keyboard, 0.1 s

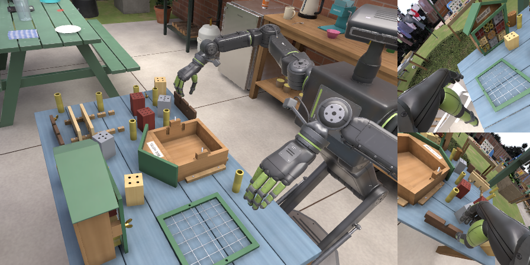R -4 655 1176, -1 100 -1, -87 -1 -49, 29, tips 15 25 124, 21 69 126, 4 69 125, -13 69 121, -19 34 60. L 207 504 469, 0 100 0, 88 0 48, 96, tips 15 12 123, 21 -106 124, 4 -106 125, -13 -107 122, -28 -104 102. Base. Camera 771, 5 60 80, 100 -8 0

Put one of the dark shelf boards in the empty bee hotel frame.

R> f14
